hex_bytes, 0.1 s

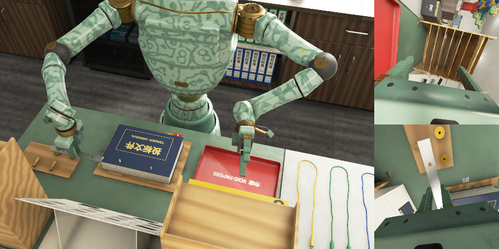R -397 1039 784, 1 100 0, 25 0 97, 21. L 186 976 680, -10 21 -97, -4 -98 -21, 110. Base. Camera 1147, 0 75 66, 100 0 0

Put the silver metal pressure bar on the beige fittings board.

91B7DB80C800800800FFF800800800800800800000800800800
